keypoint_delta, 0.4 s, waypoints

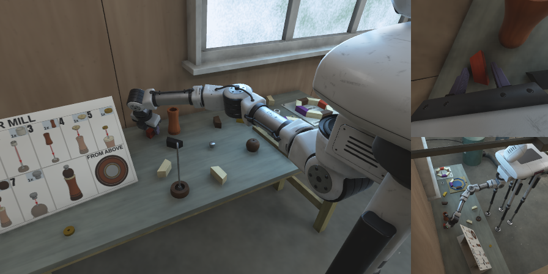R -226 588 908, 4 87 48, 92 15 -35, 50. Base. Camera 617, 1 57 82, 100 -2 0

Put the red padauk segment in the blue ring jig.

R500500500537505486463493514
